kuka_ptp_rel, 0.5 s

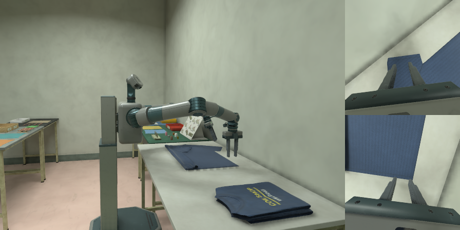R joints 110 42 -125 77 -70 73 -62, 705 -381 81, 1 0 -100, 100 0 1, 42. L joints 93 25 -95 76 85 -64 21, 804 99 88, 34 -22 -91, -53 -85 0, 42. Torso joints 613. Base. Camera -89 -1793 520, 25 96 -11, 97 -25 1

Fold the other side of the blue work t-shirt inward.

R: PTP_REL {A1 -2.98, A2 -1.86, A3 0.62, A4 -4.27, A5 0.61, A6 -0.45, A7 -2.05}
L: PTP_REL {A1 -2.60, A2 -3.26, A3 0.95, A4 -8.66, A5 0.77, A6 1.48, A7 -6.36}
